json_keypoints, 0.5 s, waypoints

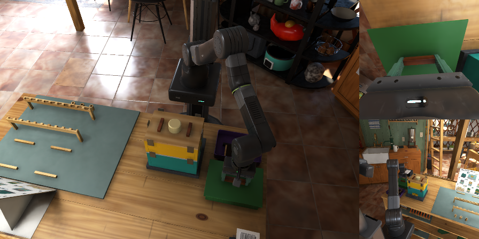R 657 268 947, 0 0 -100, 0 -100 0, 79. Base. Camera 1162 173 1893, -62 -15 -77, -22 98 -1
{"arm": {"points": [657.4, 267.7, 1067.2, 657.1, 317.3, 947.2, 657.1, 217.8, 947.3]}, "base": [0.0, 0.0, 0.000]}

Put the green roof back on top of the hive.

{"arm": {"points": [657.8, 267.8, 1088.7, 657.4, 312.3, 968.6, 657.5, 222.8, 968.8]}, "base": [0.1, 0.0, 0.000]}
